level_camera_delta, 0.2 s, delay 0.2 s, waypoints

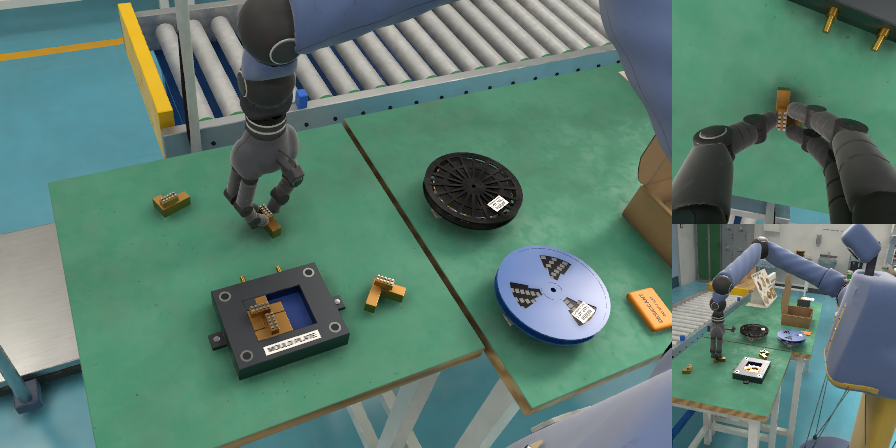R -47 764 691, -1 100 1, -80 0 -60, 10, tips 0 -19 177, 15 13 178, -15 13 177. Camera 805, 7 75 65, 100 -10 0

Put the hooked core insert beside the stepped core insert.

R501503500500500499490t500525489i500480491m500483493
